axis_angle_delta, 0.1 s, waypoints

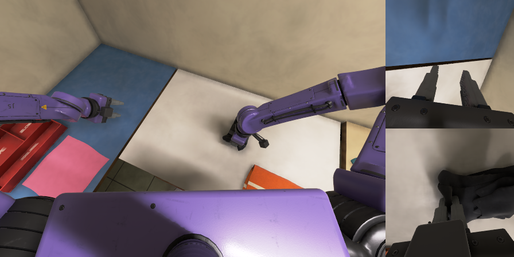R 364 -197 800, 0 0 -100, 86 -52 0, 11. L 473 303 920, 52 -25 -82, 74 -35 58, 42. Base. Camera 110 0 1460, 44 -1 -90, -2 -100 0

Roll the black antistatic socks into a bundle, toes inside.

right position: 0.2 -0.2 -0.4; rotation: -0.27 0.23 -0.94 0.3; gripper: 0.5
left position: 0.1 0.0 -0.1; rotation: 0.39 0.15 0.91 0.6
base: 0.0 0.0 0.0
